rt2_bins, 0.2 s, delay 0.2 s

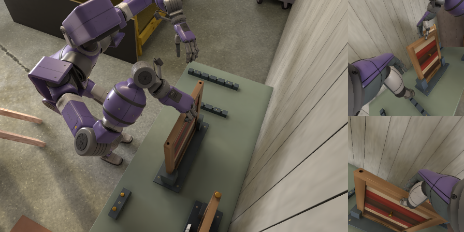R 595 -175 1084, 13 12 -98, 99 -12 12, 16, tips 16 30 125, 22 61 126, 4 61 125, -13 62 122. L 495 120 1043, 11 -37 -92, -79 53 -31, 58, tips 15 -10 124, 21 -84 126, 4 -84 126, -13 -84 122. Base. Camera 713 -639 1818, -17 50 -85, 95 32 0

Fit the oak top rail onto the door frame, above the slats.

0 128 128 129 128 128 128 250 127 125 130 128 130 129 128 129 129 128 129 128 128 128 128 128 128 128 99 128 128 128 128 128 128 128 128 128 128 128 128 128 128 128
